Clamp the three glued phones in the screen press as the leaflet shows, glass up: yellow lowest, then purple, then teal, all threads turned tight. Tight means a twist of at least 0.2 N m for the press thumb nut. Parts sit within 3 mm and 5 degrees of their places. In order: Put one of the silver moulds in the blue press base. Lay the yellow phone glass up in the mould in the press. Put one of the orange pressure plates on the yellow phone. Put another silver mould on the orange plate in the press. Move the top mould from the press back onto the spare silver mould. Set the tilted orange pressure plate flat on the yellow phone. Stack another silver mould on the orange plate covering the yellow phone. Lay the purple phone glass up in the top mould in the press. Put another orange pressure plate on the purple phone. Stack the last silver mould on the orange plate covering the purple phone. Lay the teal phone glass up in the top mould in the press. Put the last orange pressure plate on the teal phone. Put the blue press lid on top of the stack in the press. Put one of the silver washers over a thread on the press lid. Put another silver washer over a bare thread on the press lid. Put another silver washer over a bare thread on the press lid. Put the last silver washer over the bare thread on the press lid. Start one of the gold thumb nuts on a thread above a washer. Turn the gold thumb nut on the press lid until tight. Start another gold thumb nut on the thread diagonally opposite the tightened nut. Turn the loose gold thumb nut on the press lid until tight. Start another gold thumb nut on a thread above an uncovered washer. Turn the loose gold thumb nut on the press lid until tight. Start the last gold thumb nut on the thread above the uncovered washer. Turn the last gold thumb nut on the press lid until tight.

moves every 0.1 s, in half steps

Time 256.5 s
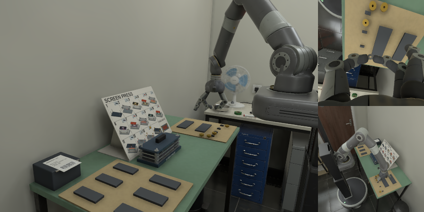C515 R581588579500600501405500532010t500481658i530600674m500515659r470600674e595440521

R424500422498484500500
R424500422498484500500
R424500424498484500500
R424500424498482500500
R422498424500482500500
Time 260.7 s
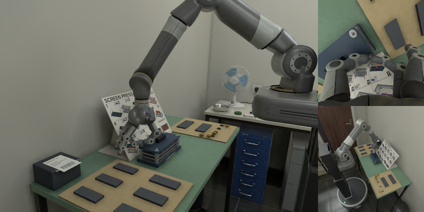C515 R482603479500600500408500461004t500483657i530600674m500510658r470600674e541455471

R498506500
R498506500m500498500
hold
Rt500503499m500499501
hold
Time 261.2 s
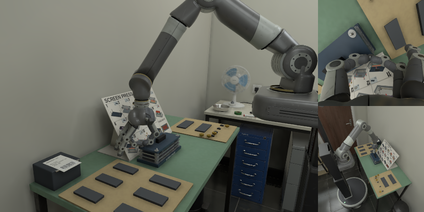C515 R481604479500600500408500461003t500483657i530600674m500509658r470600674e541456472

hold
Rt500501499
R500500500t500499500
R500496500t500498500m500501500
R502490500t500497500m500503500
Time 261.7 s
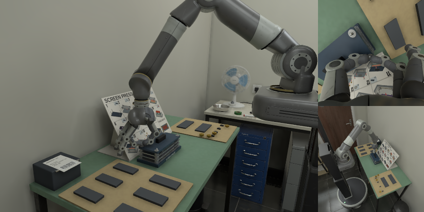C515 R481603479500600500408500461004t500482657i530600674m500510658r470600674e541456471

R502476500t500496500m500505500
R500464500t500494500i500507496m500508500r500507496
R500452500t500497500i500514492m500508501r500515490
R500444500i500519488r500516490
R500450500i500516489m500504501r500515489
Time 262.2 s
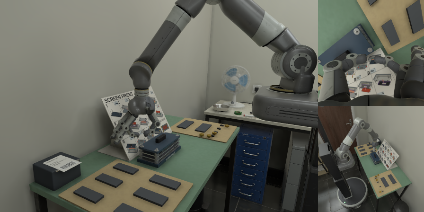C515 R481591479499600500408499461018t500477657i530616664m500519659r470615665e546449471

R500466502i500511492m500502501r500511492
R500484502i500506495r500507494
R500496500
Ri500502498r500502498
hold
hold
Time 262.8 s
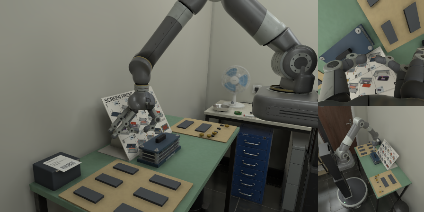C515 R481588479500600500408500461020t500477657i530623659m500520660r470624657e548446471

Rt500497503i500501499m500503503r500499501
Rt500483515i500494505m500518514r500491508
Rt500460522i500485511m500543521r500479515
Rt500444516i500477514m500557515r500471518
Rt500446505i500481511m500550504r500476514
Rt500468498r500485507
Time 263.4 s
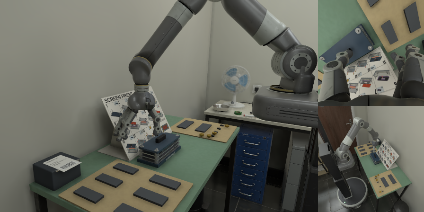C515 R481588479500600500408500461129t500425680i530599675m500578681r470597675e548446471

Rt500482496i500491503m500513497
Ri500494502
hold
R509500509500498500500t500507499i500491500m500492500r500492500
R526500525t500511500i500488500m500488500r500488500
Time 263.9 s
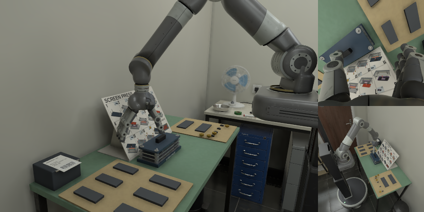C515 R482588479500600500408500461152t500410677i530588678m500588678r470588679e549446471

R547500544500496500500t500510499i500488500m500489500r500489500
R563500559500494500500t500508499i500489500m500490499r500490499
R575502568500494498500t500507499i500489499m500489499r500490499
R577502572500494498500t500507500i500489500m500489500r500489500
R577502572500492500500t500507500i500488500m500488500r500488500
